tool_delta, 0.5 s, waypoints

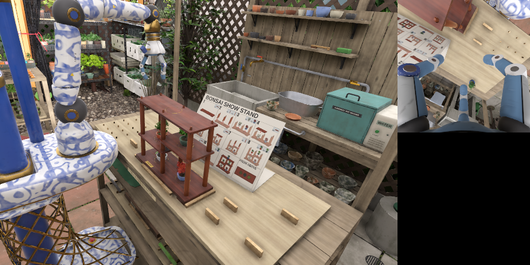R -168 279 1075, 12 98 -13, -64 18 75, 84, tips 0 -50 146, 43 25 147, -43 25 146. Base. Camera 640, 4 46 89, 100 -8 0

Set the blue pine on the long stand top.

R345573517494496501499t500500500i500500500m500500500
